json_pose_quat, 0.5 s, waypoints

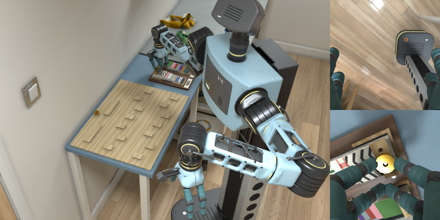R 93 -673 63, 1 0 -100, 45 -89 0, 18, tips 19 -16 130, 19 18 131, -19 6 127, -19 -5 127. L 384 369 397, 0 0 -100, 0 -100 0, 112, tips 19 66 131, 19 -66 131, -19 -66 131, -19 66 131. Base. Camera 676 936 1288, -27 -69 -67, -94 35 2
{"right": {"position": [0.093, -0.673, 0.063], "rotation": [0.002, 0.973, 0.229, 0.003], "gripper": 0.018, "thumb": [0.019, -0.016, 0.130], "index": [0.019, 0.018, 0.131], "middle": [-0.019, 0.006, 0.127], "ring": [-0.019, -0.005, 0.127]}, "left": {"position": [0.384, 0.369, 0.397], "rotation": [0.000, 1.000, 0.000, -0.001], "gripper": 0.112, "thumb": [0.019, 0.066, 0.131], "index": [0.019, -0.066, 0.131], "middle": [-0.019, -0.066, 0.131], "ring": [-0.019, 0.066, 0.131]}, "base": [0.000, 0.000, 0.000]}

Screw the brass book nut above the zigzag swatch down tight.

{"right": {"position": [0.097, -0.652, 0.063], "rotation": [0.003, 0.917, -0.399, 0.003], "gripper": 0.003, "thumb": [0.019, -0.001, 0.124], "index": [0.019, -0.006, 0.120], "middle": [-0.019, -0.006, 0.121], "ring": [-0.019, 0.007, 0.121]}}
